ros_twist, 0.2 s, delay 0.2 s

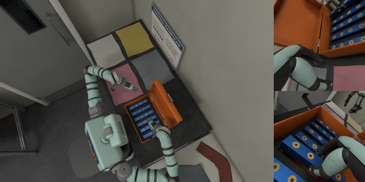R 438 -40 52, -17 0 -98, -1 100 0, 19, tips 13 23 104, 19 55 105, 3 56 105. L 437 258 136, 13 12 -98, -69 73 0, 43, tips 12 -11 104, 18 -67 105, 4 -67 105. Base. Camera 359 -184 1319, 8 33 -94, 90 -44 -7

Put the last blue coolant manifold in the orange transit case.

right_twist: {linear: {x: -0.004, y: -0.001, z: -0.019}, angular: {x: 0.00, y: 0.01, z: -0.09}}
right_gripper: {position: 0.005}
right_thumb: {thumb_x: 0.000, thumb_y: 0.000, thumb_z: 0.000}
right_index: {index_x: 0.000, index_y: 0.000, index_z: 0.000}
right_middle: {middle_x: 0.000, middle_y: 0.000, middle_z: 0.000}
left_twist: {linear: {x: 0.000, y: 0.000, z: 0.000}, angular: {x: 0.00, y: 0.00, z: 0.00}}
left_gripper: {position: 0.044}
left_thumb: {thumb_x: 0.000, thumb_y: 0.000, thumb_z: 0.000}
left_index: {index_x: 0.000, index_y: 0.000, index_z: 0.000}
left_middle: {middle_x: 0.000, middle_y: 0.000, middle_z: 0.000}
cmd_vel: {linear: {x: 0.000, y: 0.000}, angular: {z: 0.00}}
